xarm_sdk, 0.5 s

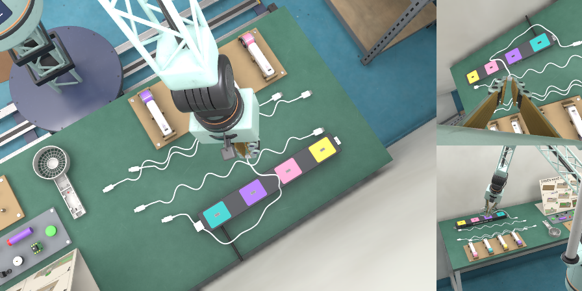R 764 394 140, 25 18 -95, -51 -81 -28, 15. Base. Camera 870 241 1024, -17 11 -98, 52 86 1
arm.set_servo_cartesian([763.8, 393.8, 139.6, -163.4, -6.6, -34.0])
arm.set_gripper_position(71)
base.move(0.0, 0.0, 0.0)

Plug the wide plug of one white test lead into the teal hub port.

arm.set_servo_cartesian([780.2, 304.1, 134.2, -170.6, -20.0, -18.8])
arm.set_gripper_position(1)
base.move(-0.1, 0.0, 0.0)
